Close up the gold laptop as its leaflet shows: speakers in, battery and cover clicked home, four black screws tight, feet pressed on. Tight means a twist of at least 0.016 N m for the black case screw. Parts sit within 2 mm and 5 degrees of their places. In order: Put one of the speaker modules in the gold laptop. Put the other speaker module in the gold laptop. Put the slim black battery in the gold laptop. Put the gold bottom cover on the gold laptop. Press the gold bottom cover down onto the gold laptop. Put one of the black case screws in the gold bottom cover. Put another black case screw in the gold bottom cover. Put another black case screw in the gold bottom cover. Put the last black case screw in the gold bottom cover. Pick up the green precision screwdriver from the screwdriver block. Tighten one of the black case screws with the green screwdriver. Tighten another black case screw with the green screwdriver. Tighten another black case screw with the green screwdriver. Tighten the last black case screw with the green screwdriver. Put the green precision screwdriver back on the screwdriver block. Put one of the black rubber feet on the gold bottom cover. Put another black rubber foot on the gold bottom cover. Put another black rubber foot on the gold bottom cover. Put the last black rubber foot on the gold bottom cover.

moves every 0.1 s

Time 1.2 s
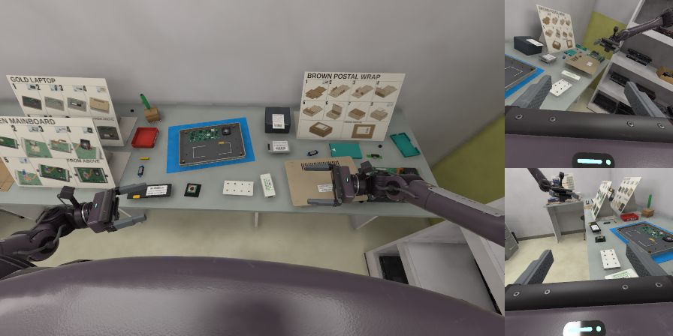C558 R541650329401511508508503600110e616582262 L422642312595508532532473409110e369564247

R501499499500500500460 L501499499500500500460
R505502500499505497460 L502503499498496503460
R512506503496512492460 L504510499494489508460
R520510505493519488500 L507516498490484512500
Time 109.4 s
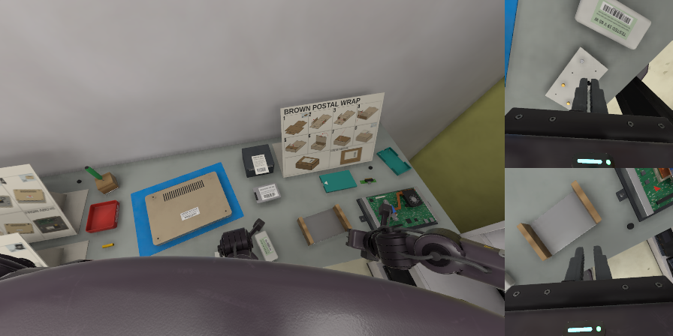C558 R579671293507594534598500480014e628560234 L488687282503600502570500428004e435619219

L475463514504496496500e459498518
L473468523504496497500e468498514
L472476532503496497500
L474487539503496497500
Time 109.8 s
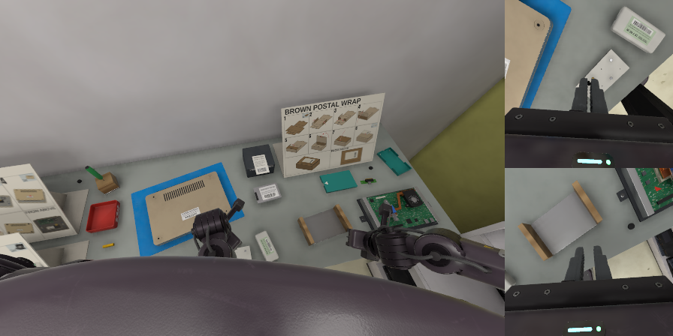C558 R579671293507594534598500480014e629560234 L478674294508599508574500433004e426619223

L475496543503497498500
L475500544502497499500
L474501545501496500500
L474501544501496500500
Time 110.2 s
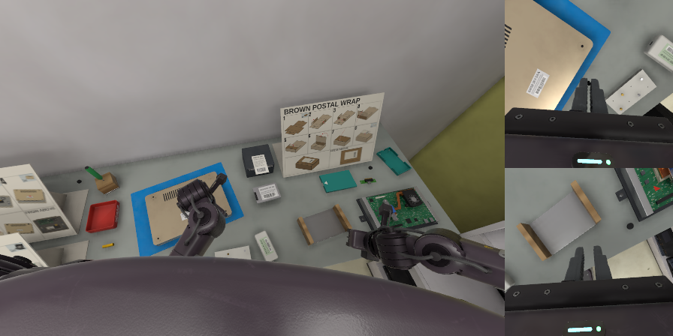C558 R579671293507594534598500480014e628560234 L466674314509599510578500437004e439622226

L474500545500496500500
L474500543499496501500
L474501543499497502500
L476502543499497502500
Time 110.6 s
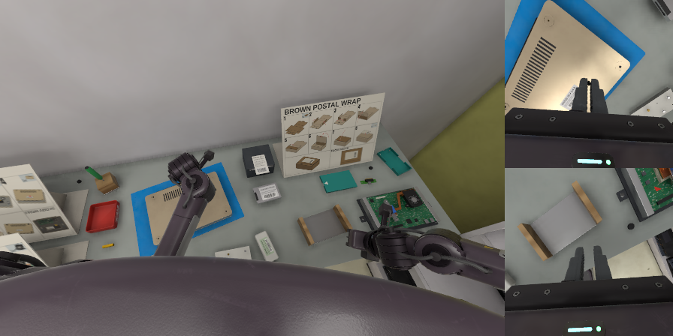C558 R579671293507594534598500480014e628560234 L456675333507599509581500441004e444624242

L478504544498496502500
L485512543497496502500
L492520541496496503500
L499524535496497503500
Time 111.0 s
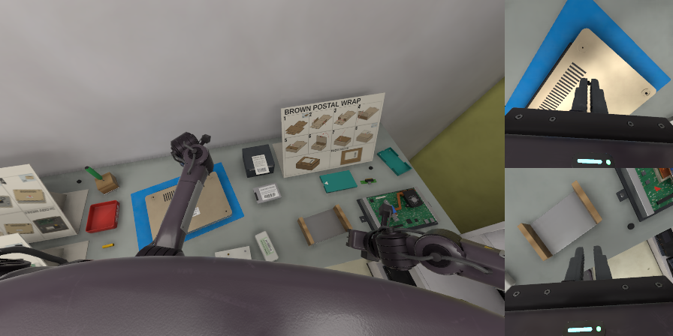C558 R579671292507594534598500480014e628560233 L450682353503600503584499446004e449621263

L504523527497497503500
L505517517499498502500
L504511510500499501500
L501505504
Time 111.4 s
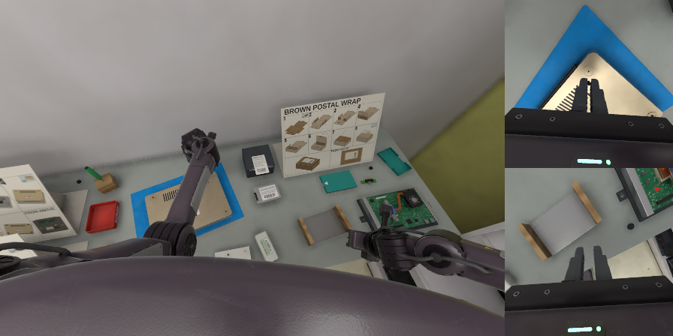C558 R579671292507594534598500480014e628560233 L452689360500600500586500448004e454616275

hold
hold
hold
L500507500
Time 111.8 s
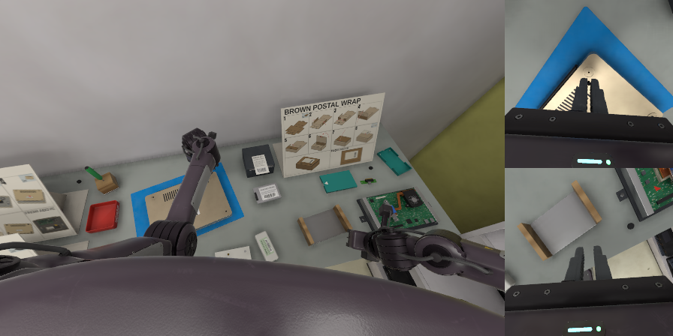C558 R579671292507594534598500480014e628560233 L452689360500600500586500449004e455616276

L501513502
L501512502
L500509501
L499505499
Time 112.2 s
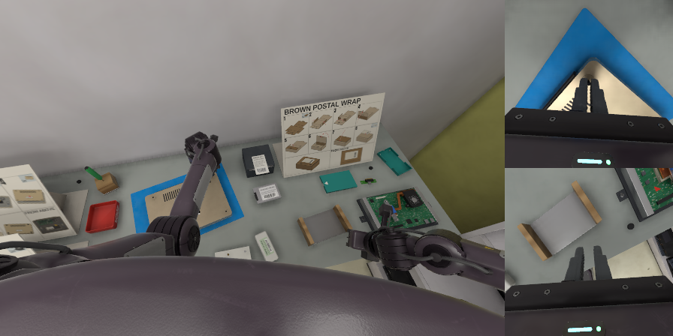C558 R579671292507594534598500480014e628560233 L453695361500600500586500448004e456614278

hold
hold
hold
L500500499
hold
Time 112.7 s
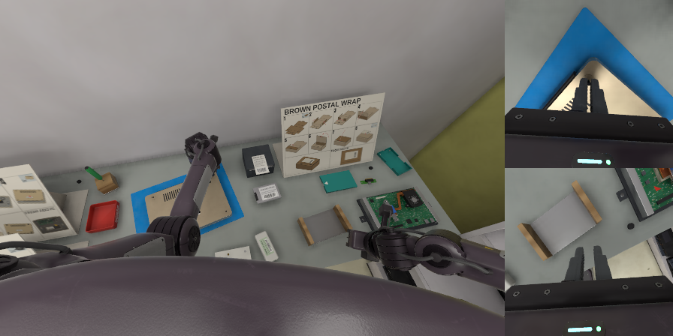C558 R579671292507594534598500480014e628560233 L453695361500600500586500448004e456614278

L499501499
hold
hold
L500500499
L499501499
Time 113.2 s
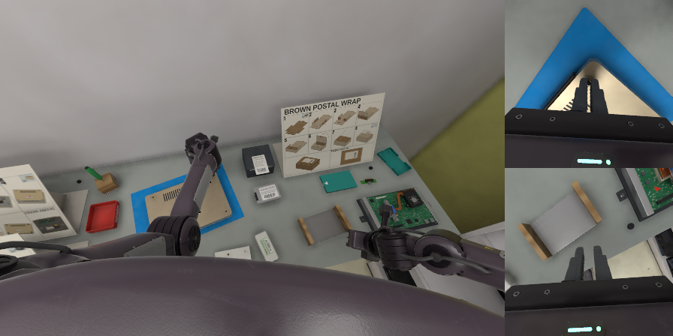C558 R579671292507594534598500480014e628560233 L453695361500600500586500449004e456614278

hold
L499501499
L499501499
hold
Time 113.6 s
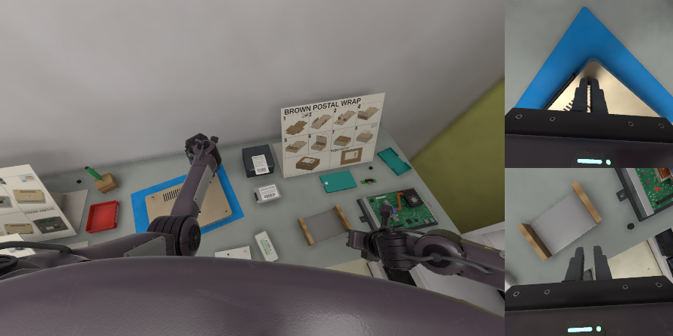C558 R579671292507594534598500480014e628560233 L453696361500600500586500449004e456614278

hold
L499500499
hold
L499500499
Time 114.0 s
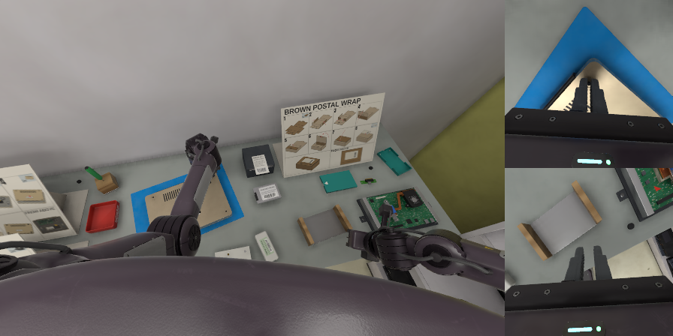C558 R579671292507594534598500480014e628560233 L453696361500600500586500449004e457614278

hold
hold
L499500500500500500510
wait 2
L499500499
